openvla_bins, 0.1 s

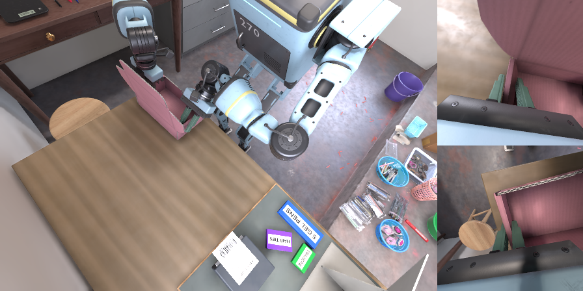R -257 -216 794, -16 44 88, 72 66 -20, 9. L -119 -70 742, -53 76 39, -74 -63 23, 25. Base. Camera 1448, 15 -44 -89

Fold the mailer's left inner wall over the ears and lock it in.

128 128 128 128 128 128 0 128 128 128 128 128 128 82 128 128 128
